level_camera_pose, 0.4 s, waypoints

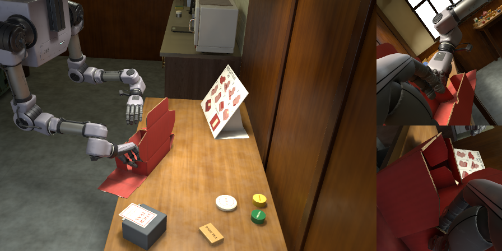R -181 929 1306, 61 79 -2, 32 -23 92, 0, tips 15 37 124, 20 48 125, 5 51 124, -11 55 121, -28 49 109. L -239 856 1550, -1 87 -50, -5 50 87, 56, tips 15 -11 124, 24 -82 126, 5 -83 125, -14 -83 122, -36 -83 110. Base. Camera 1763, 2 49 87, 100 -5 0
R455732576561579498532477592000t500500500i500500500m500500500r500500500l500500500 L440714637499587450495550587056t500500500i500500500m500500500r500500500l500500500 B500500500

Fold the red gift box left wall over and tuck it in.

R456733577561579502527477593000t508528487i498481490m500494498r500499500 B501520473
